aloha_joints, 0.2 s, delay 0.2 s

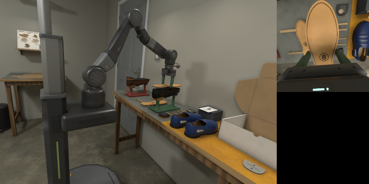R joints 0 40 74 0 65 1, 607 -68 204, 0 0 -100, -2 -100 0, 85. Torso joints 500. Base. Camera -184 -858 394, 54 81 -24, 84 -54 8
[0.007, 0.698, 1.299, 0.005, 1.142, 0.015, 0.77, 0.500, 0.000, 0.000, 0.000]

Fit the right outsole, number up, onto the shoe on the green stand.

[0.007, 0.722, 1.319, 0.005, 1.096, 0.015, 0.73, 0.500, 0.000, 0.000, 0.000]
